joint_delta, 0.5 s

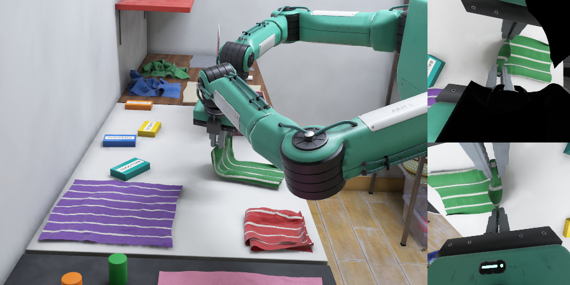R joints 85 40 -94 106 81 -83 -12, 572 -168 100, 6 0 -100, 98 -21 6, 4. L joints 70 15 -75 86 82 -74 -38, 598 -88 102, -3 -45 -89, -97 22 -8, 9. Torso joints 617. Base. Camera 612 1064 570, 0 -93 -38, -100 -1 4

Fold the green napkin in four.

R501517492620427489609498 L482554491645424529579496 B500500500
